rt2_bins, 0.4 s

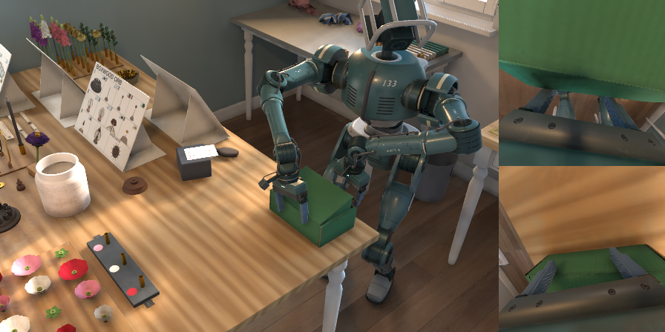R 582 -13 68, 6 21 -98, -25 -94 -22, 99. L 377 70 58, -11 -14 -98, -23 -96 16, 88. Base. Camera 1647 609 1109, -66 -49 -57, -60 80 0

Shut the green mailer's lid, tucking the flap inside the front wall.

0 128 128 128 128 128 128 25 108 118 150 87 90 151 51 128 128 128
